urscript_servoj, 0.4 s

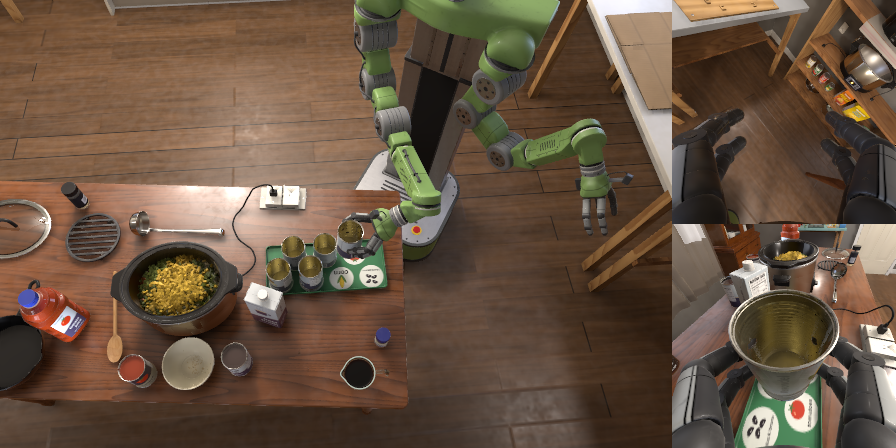R joints -43 23 54 26 81 117 -52, 634 20 204, 61 -62 -50, -71 -70 0, 62, tips 19 -38 146, 18 39 147, -18 41 146, -18 -40 146. L joints 69 -13 70 96 136 138 -118, 281 628 302, 37 60 -70, 92 -17 35, 91, tips 18 54 146, 18 -53 147, -18 -54 147, -18 54 146. Torso joints 624. Base. Camera 1197 274 1551, -39 -21 -90, -48 88 1
servoj([-0.7449, 0.4069, 0.9491, 0.4496, 1.4062, 2.0389, -0.9004]) # right
rq_move(131) # right
set_thumb([0.019, -0.038, 0.146]) # right
set_index([0.018, 0.039, 0.147]) # right
set_middle([-0.018, 0.041, 0.146]) # right
set_ring([-0.018, -0.040, 0.146]) # right
servoj([1.2028, -0.2298, 1.2277, 1.6723, 2.3666, 2.4066, -2.0644]) # left
rq_move(72) # left
set_thumb([0.018, 0.054, 0.146]) # left
set_index([0.018, -0.053, 0.147]) # left
set_middle([-0.018, -0.054, 0.147]) # left
set_ring([-0.018, 0.054, 0.146]) # left
set_torso([0.624])
set_base([0.000, 0.000, 0.0000])

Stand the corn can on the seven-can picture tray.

servoj([-0.7506, 0.4229, 0.9363, 0.4393, 1.4010, 2.0418, -0.8957]) # right
rq_move(161) # right
set_thumb([0.019, -0.021, 0.143]) # right
set_index([0.018, 0.012, 0.141]) # right
set_middle([-0.018, 0.014, 0.141]) # right
set_ring([-0.018, -0.014, 0.141]) # right
servoj([1.2091, -0.2172, 1.2151, 1.6636, 2.3792, 2.3973, -2.0599]) # left
set_middle([-0.018, -0.054, 0.146]) # left
set_base([0.000, 0.013, -0.0200])
